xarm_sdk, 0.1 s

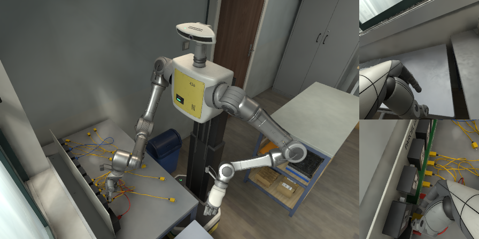R 646 22 141, 48 55 -69, -4 -77 -64, 4, tips 16 36 135, 17 65 136, 7 49 67, -11 47 60. L 300 370 117, 9 -15 -98, -86 -50 0, 18, tips 15 -27 135, 16 -75 136, 7 -47 80, -11 -43 72. Base. Camera 845 701 1146, -55 -57 -61, -74 67 4
right.set_servo_cartesian([646.4, 22.0, 141.1, -137.2, -20.0, -20.8])
right.set_gripper_position(34)
right.move_thumb(16.2, 36.4, 134.6)
right.move_index(16.8, 64.7, 136.1)
right.move_middle(7.2, 48.7, 66.8)
right.move_ring(-10.8, 47.1, 60.0)
left.set_servo_cartesian([300.4, 369.8, 117.2, 179.9, -10.1, -59.7])
left.set_gripper_position(147)
left.move_thumb(14.6, -26.7, 134.7)
left.move_index(16.4, -74.5, 135.5)
left.move_middle(6.6, -47.2, 80.3)
left.move_ring(-10.7, -43.4, 71.5)
base.move(0.0, 0.0, 0.0)

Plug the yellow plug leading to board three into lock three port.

right.set_servo_cartesian([655.8, 22.7, 140.4, -137.2, -19.9, -20.9])
right.set_gripper_position(0)
right.move_thumb(21.2, 63.9, 123.6)
right.move_index(21.8, 37.2, 124.1)
right.move_middle(7.2, 48.7, 68.0)
right.move_ring(-10.8, 46.4, 60.0)
left.set_servo_cartesian([300.7, 369.9, 117.1, 179.9, -10.0, -59.7])
left.set_gripper_position(146)
left.move_thumb(15.0, -26.7, 134.7)
left.move_index(16.2, -74.2, 135.5)
left.move_middle(6.5, -47.4, 80.6)
left.move_ring(-10.6, -43.4, 71.6)
base.move(-0.1, 0.0, 0.0)
